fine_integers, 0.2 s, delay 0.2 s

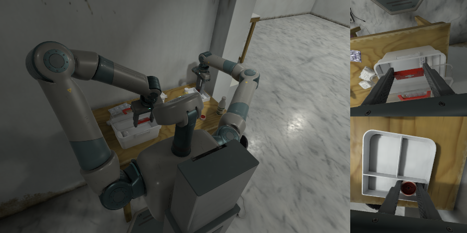R 640 -553 18, 0 0 -100, 100 -5 0, 37. L 361 2 185, 30 -1 -95, 2 100 0, 70. Base. Camera -324 303 903, 61 -43 -67, -51 -86 9
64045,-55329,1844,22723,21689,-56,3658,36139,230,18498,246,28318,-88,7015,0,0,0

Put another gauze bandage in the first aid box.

64068,-55311,2268,22725,21687,-56,4658,36135,223,18511,257,28314,-84,6922,-19,-18,-1
